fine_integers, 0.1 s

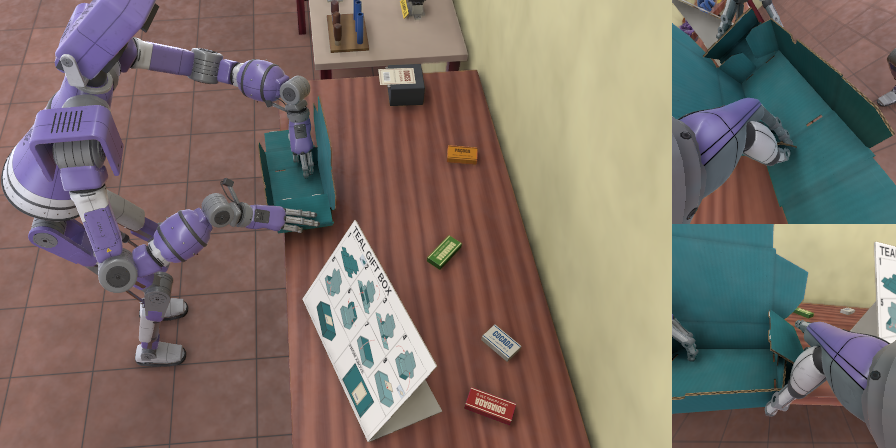R 513 -162 843, 28 44 -85, 94 -28 17, 96, tips 13 -1 125, 27 146 94, 4 153 102, -13 100 122. L 569 104 810, 1 25 -97, -9 96 25, 27, tips 12 -44 123, 22 -55 124, 3 -117 121, -13 -107 121. Base. Camera 593 -1410 2399, 3 62 -79, 100 -8 -2
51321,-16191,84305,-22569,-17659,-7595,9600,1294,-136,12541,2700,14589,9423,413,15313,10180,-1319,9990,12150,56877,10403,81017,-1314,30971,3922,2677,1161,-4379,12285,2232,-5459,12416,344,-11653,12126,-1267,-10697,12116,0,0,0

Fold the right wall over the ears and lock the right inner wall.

51862,-15831,84265,-22239,-18630,-6995,9600,1380,59,12548,2682,14612,9393,414,15315,10176,-1119,9690,12150,56643,10902,79960,-1251,31020,4670,1203,1200,-5979,11575,2092,-4602,12083,489,-10568,12587,-1262,-10715,12112,0,0,0
